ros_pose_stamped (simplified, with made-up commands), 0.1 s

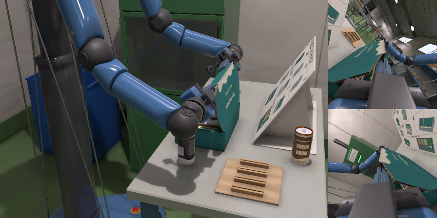R 487 -107 1042, 3 100 3, 66 0 -75, 2. L 489 98 1042, 4 -100 3, -66 0 75, 2. Base. Camera 725 -1092 1447, -33 85 -42, 94 35 -2
right_pose: {position: {x: 0.4875, y: -0.1073, z: 1.0417}, orientation: {x: -0.658, y: -0.234, z: -0.262, w: 0.666}}
right_gripper: {position: 0.0017}
left_pose: {position: {x: 0.4892, y: 0.0976, z: 1.0420}, orientation: {x: 0.655, y: -0.234, z: 0.267, w: 0.667}}
left_gripper: {position: 0.0017}
base: {forward: 0.0000, left: 0.0000, turn_left: 0.000}

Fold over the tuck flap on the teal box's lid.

right_pose: {position: {x: 0.4878, y: -0.1073, z: 1.0471}, orientation: {x: -0.678, y: -0.182, z: -0.203, w: 0.683}}
right_gripper: {position: 0.0397}
left_pose: {position: {x: 0.4892, y: 0.0973, z: 1.0459}, orientation: {x: 0.678, y: -0.182, z: 0.201, w: 0.683}}
left_gripper: {position: 0.0397}
base: {forward: 0.0001, left: 0.0000, turn_left: 0.000}
